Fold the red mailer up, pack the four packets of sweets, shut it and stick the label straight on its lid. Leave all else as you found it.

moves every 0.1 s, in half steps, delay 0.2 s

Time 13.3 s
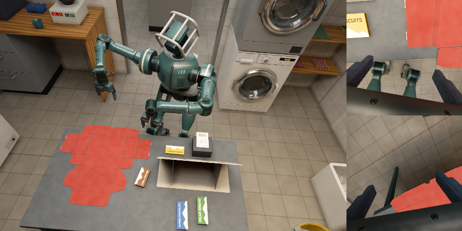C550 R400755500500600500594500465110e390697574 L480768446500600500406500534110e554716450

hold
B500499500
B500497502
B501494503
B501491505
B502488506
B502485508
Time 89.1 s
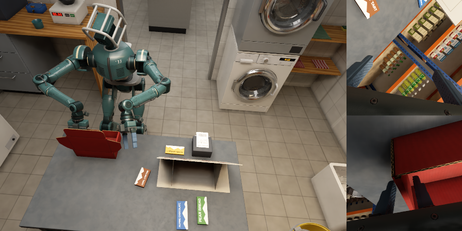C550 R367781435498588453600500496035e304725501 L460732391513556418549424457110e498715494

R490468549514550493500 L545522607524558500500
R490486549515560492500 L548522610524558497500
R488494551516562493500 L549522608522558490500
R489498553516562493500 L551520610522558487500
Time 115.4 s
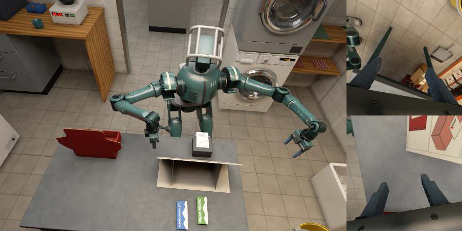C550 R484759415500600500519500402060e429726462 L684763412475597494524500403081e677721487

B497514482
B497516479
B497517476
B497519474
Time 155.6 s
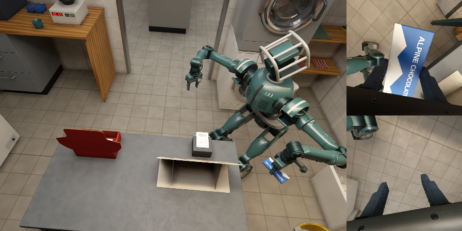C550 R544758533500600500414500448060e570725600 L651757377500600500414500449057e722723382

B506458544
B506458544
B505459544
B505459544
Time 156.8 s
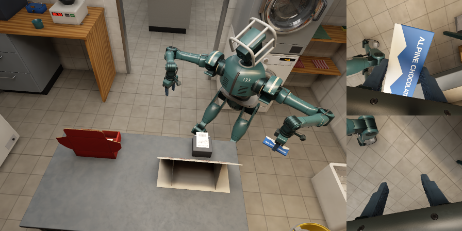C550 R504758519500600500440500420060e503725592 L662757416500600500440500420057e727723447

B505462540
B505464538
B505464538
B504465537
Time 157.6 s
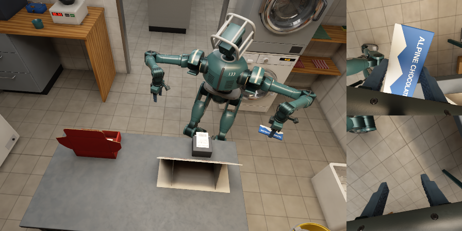C550 R484759504500600500460500408060e466725574 L662757440500600500460500408057e717723485

B503470532
B503471531
B503472530
B504473528
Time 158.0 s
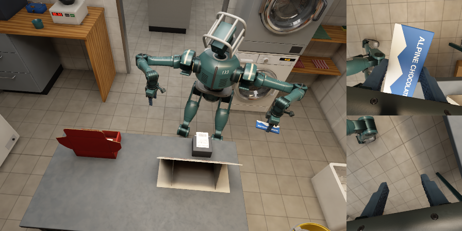C550 R476759496500600500470500405060e452725565 L660757450500600500469500405057e710723501

B503474527
B503476525
B502477524
B502479523
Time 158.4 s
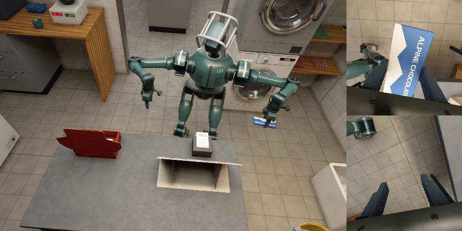C550 R471759489500600500478500402060e440725555 L657757458500600500478500403057e703723513

B502480522
B502481520
B502482518
B502484516
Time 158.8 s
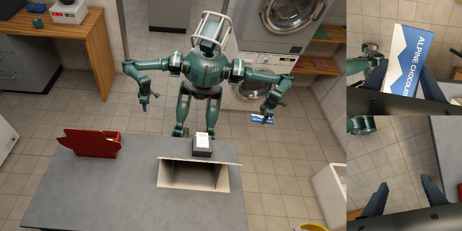C550 R467759483500600500485500401060e432725547 L655757465500600500484500401057e697723523

B502486515
B501487514
B501488512
B501490510
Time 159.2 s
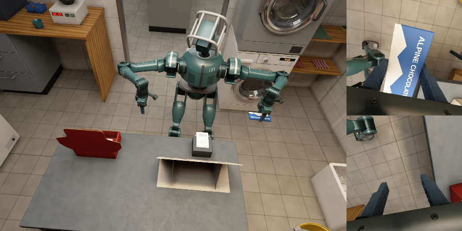C550 R464759478500600500490500401060e426725540 L653757470500600500489500401057e692723530

B501492509
B501494507
B500495505
B500496504
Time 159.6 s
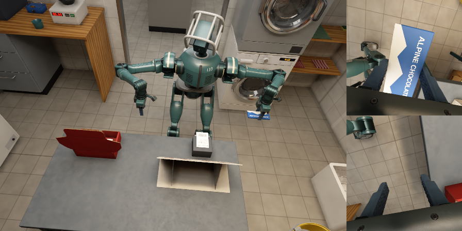C550 R462759475500600500493500400060e422725536 L651757473500600500493500400057e689723534

hold
hold
B500498500
B501496500
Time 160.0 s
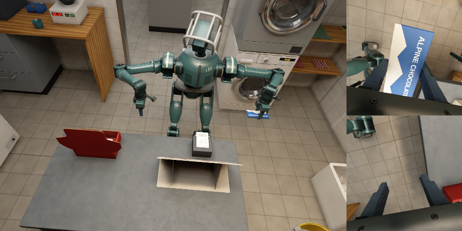C550 R461759474500600500494500400060e421725534 L651757474500600500494500400057e687723536

B501493500
B501491500
B501488500
B501486500
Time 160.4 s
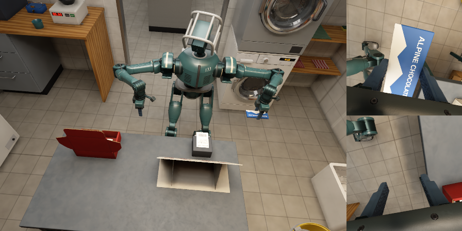C550 R460759474500600500494500400060e419725534 L650757474500600500494500400057e686723536

B501484500
B501482500
B502480500
B502478500
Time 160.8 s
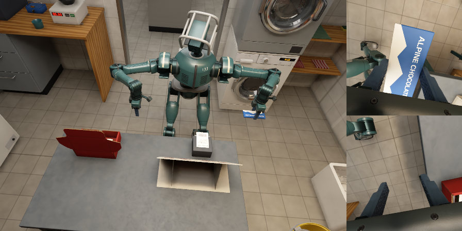C550 R454759474500600500494500400060e414725534 L643757474500600500494500400057e680723535

B502476500
B502474500
B503472500
B503470500
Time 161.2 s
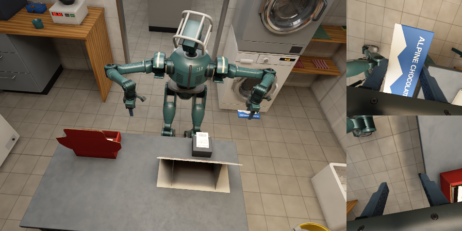C550 R445759473500600500494500400060e404725534 L634757474500600500494500400057e671723535

B503469500
B502467500
B503466500
B503465500
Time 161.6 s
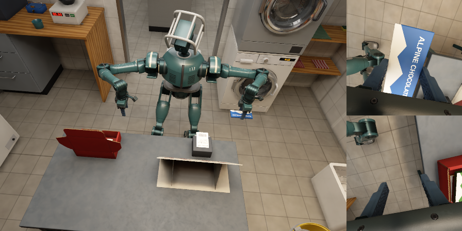C550 R432759473500600500494500400060e392725533 L622757473500600500494500400057e658723535

B503463500
B503462500
B504462500
B504461500
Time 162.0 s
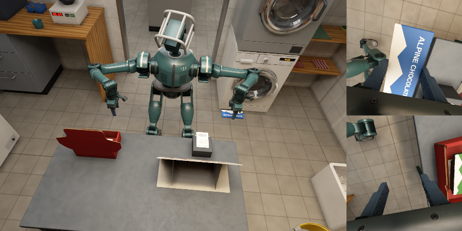C550 R417759472500600500494500400060e377725533 L607757473500600500494500400057e643723534

B503460500
B503459500
B503459500
B504459500
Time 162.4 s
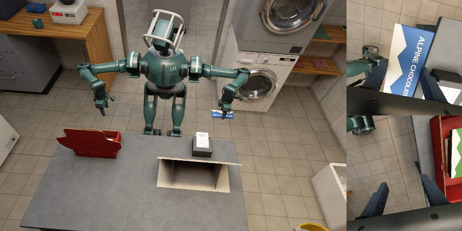C550 R400759472500600500494500400060e360725532 L590757472500600500494500400057e626723534

B504459500
B504459500
B503459500
B503459500
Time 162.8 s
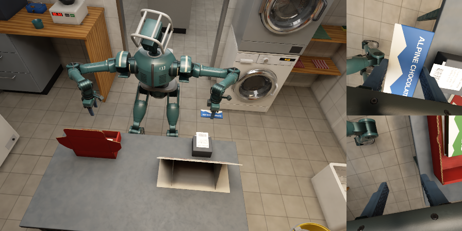C550 R383759471500600500494500400060e342725532 L572757472500600500494500400057e609723533

B504460500
B504461500
B503461500
B503462500
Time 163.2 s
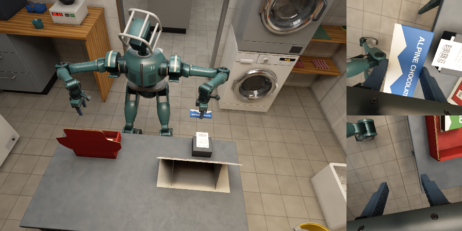C550 R365758471500600500494500400060e325725531 L554757471500600500494500400057e591723533

B503463500
B503464500
B503465500
B503467500
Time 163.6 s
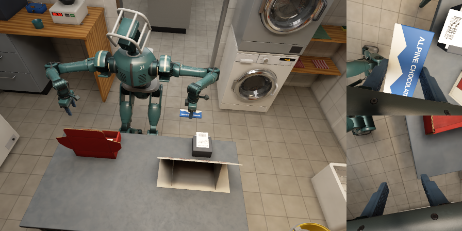C550 R349759471500600500494500400060e308725531 L538757471500600500494500400057e575723532

B503469500
B503470500
B503471500
B502473500
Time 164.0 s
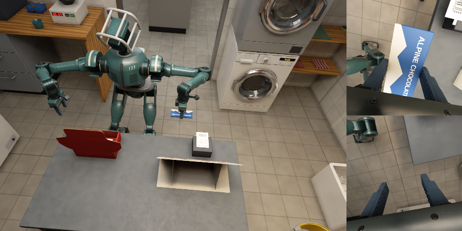C550 R335759470500600500494500400060e294725530 L524757470500600500494500400057e560723532

B502475500
B502477500
B502479500
B501482500
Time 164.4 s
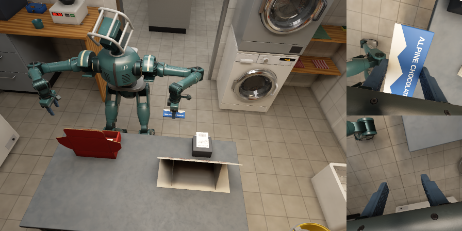C550 R323759470500600500494500400060e282725530 L512757470500600500494500400057e549723531

B501484500
B501486500
B501488500
B501490500
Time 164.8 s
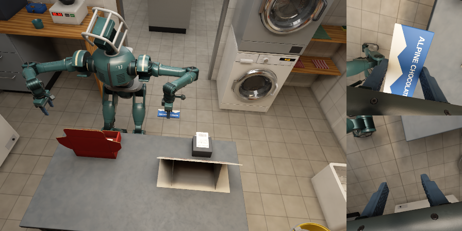C550 R315759470500600500494500400060e274725530 L504757470500600500494500400057e540723531

B501492500
B501495500
B500497500
hold
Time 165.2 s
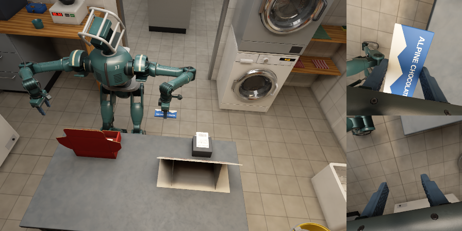C550 R310759469500600500494500400060e270725529 L499757470500600500494500400057e536723531

hold
hold
hold
L456502484
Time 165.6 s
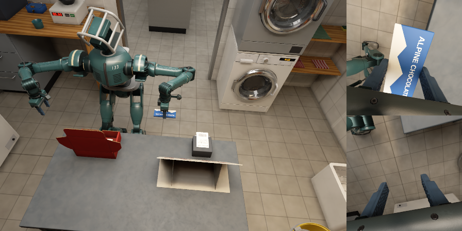C550 R309759469500600500494500400060e269725530 L499757470500600500494500400057e535723531

L411506469
L391510462
L393508461
L393508461
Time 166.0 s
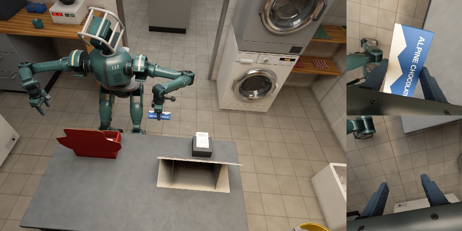C550 R309759469500600500494500400060e269725530 L487758465501600500494500400057e533725522

L393508461e444508402
L392508463e444490412
L395508463499498502500e436478418
L393508461e432478423
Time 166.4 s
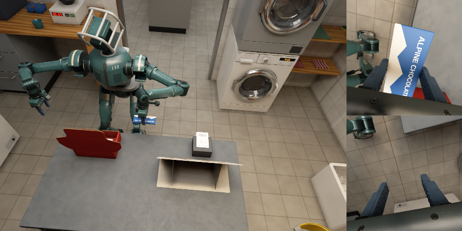C550 R309759469500600500494500400060e269725529 L464760457501600501494501400057e523728500

L393508461e423486426
L395510463e417496431
L395510463e413500439
L393508461e408500445
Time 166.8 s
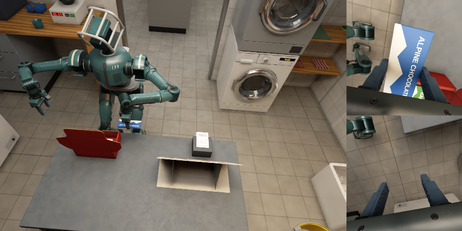C550 R309759469500600500494500400060e269725530 L442762448501600500495500400057e508724483

Re498500499 L393508461e403496454
L393508461
L393508461
L393508461
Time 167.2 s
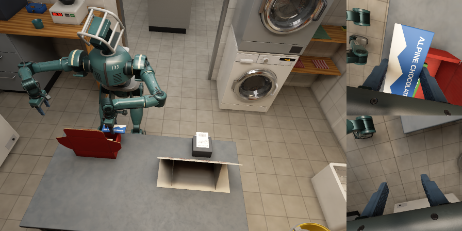C550 R309759469500600500494500400060e269725530 L419764440501600501495501400057e488724471

L402510464
L439506476
hold
L500498497
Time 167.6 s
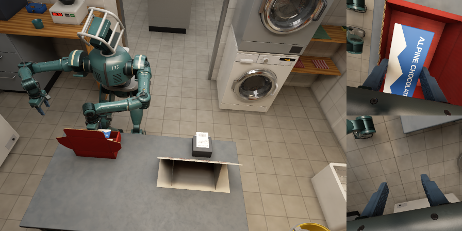C550 R309759469500600500494500400060e269725530 L398766432501600501495501400057e465723465

hold
L501506498
L501540498
L501576498
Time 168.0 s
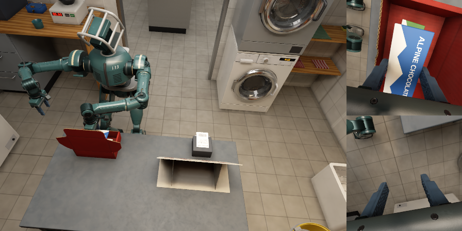C550 R309759469500600500494500400060e269725530 L397766432500600500495500400057e463722465

L500580500
L500560500
L500542500
L500532500
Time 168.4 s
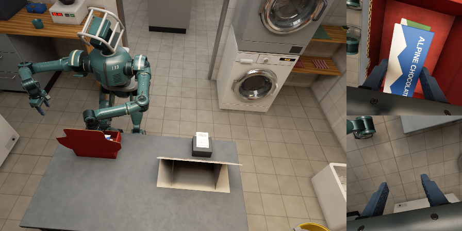C550 R309759469500600500494500400060e269725530 L397780432500600500495500400057e463729465

L500518500
hold
L500506500
hold
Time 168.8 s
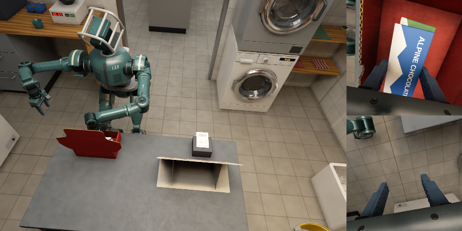C550 R309758469500600500494500400060e269725530 L397785432500600500495500400057e463732465

R504498493500500500484 L500506500500498500516
R520490462 L500504500
R541478427 L500502500
R551474410e542486399 L501494498e500502500
R554474409e545464407 L500482500e503492500
R551472410500498500500e549450421 L499456502
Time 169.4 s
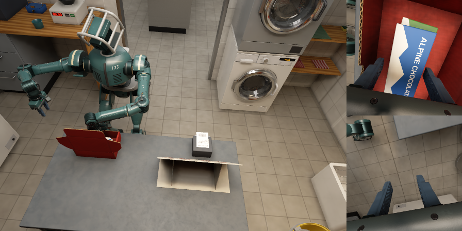C550 R314756462500600500494500400044e272725520 L397785432500600500496500400073e463732465

R551472410e558456420 L502430501
R551472410e565456424 L506408502
R552474408e571460429 L516396503500500500471
R550474408 L543410511
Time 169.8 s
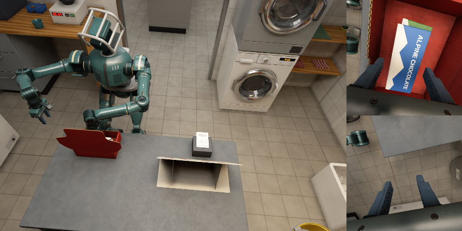C550 R325750443500600501495501400044e283717501 L397777432500600500496500400073e463728465

R551474407 L575430520e573452513
R552474408 L598454524e594464520
R549476415 L607468526e602470529
R528486445 L611474518e598470536
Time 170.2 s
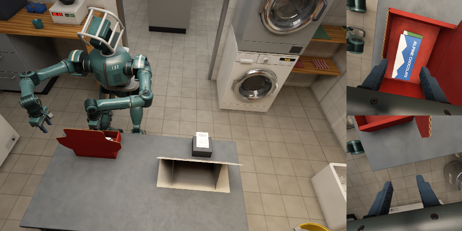C550 R336745423500600501495501400044e301710486 L406758434500600500496500400054e472718466

R508494478 L608472503e585476539
L591470467
R500500500498498499500 L573470431
R500502500 L558472408
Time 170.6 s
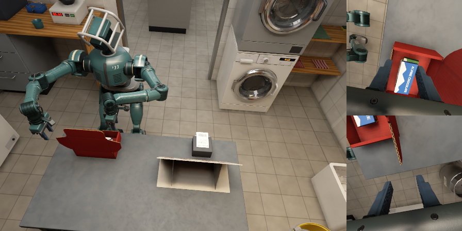C550 R343741412499600501495501400044e316707479 L429751438500600499496499400044e492712474

L546474400
L539476396
L536478399
L525486434
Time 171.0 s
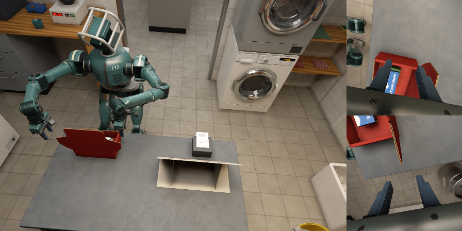C550 R343741412500600500496500400044e316707479 L442745421499600500496500400044e491710474

hold
L501500496
hold
R504502498 L496502499
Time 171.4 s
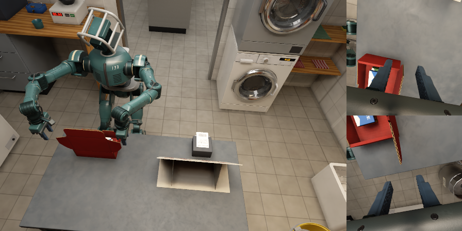C550 R343741412500600500496500400044e316707479 L448741407499600500496500400044e481707470

R531516498500502500500 L467518501500502500500
R561534497500506500500 L435534502
R566538496 L428538501
R552530497500504500460 L443530502500500500460
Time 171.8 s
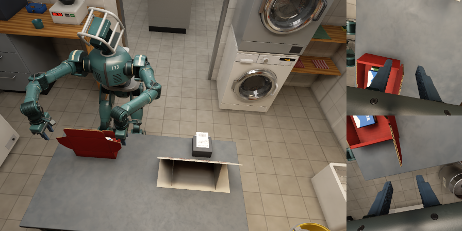C550 R345742411500600500495500400044e317707478 L445742407500600500495500400044e480708470

R533516499500502500460 L469516502500502500460
R513506500500500500460 L489506501500500500460
L500500500500500500465
hold
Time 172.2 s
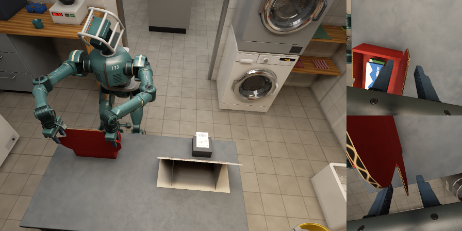C550 R357749411500600500492500400044e322710476 L433749407500600500494500400034e474710468

R498500499500500500460
R500500500500500500467
R500500500
hold
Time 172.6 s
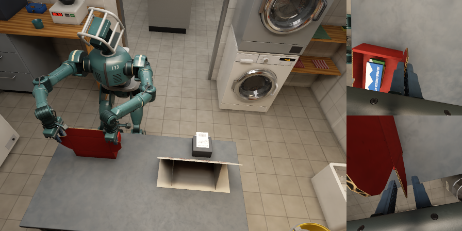C550 R357749411500600500492500400024e322710476 L433749407500600500494500400003e474710468

hold
hold
hold
R500500500500502500500
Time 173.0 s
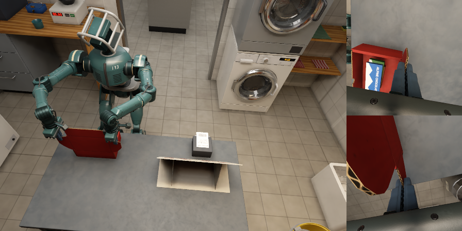C550 R357749411500600500493500400002e322710476 L433749407500600500494500400002e474710468

R499500504500512500500 L499500504500490500500
R501500508500522500500 L499500510500478500500
R501500514500534500500 L498500514500464500500
R506500518503544500500 L498500517500454500500
R507500519503552500500 L496500520500448500500
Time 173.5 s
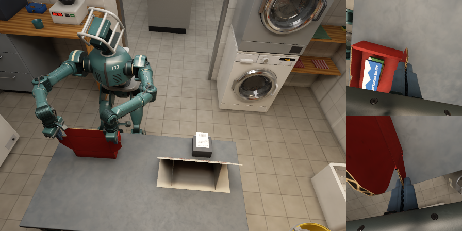C550 R357749412500600499482499402002e321710476 L433749408500600500505500400002e475710468

R510500519502554501500 L496500520500446500500
R511500518502554501500 L492500519500444500500
R513500516503554500500 L490500518500444500500
R514500515503556500500 L489500516500444500500
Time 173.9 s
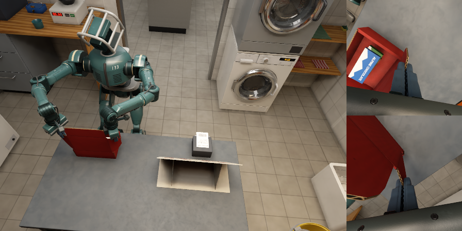C550 R358749416500600499447499415002e317711477 L432749412500600500542500409002e478711469

R514500515503556500500 L487500515500444500500
R515500513503554500500 L485500514500444500500
R516500511503554500500 L484500513500444500500
R519500508503556500500 L482500511500444500500
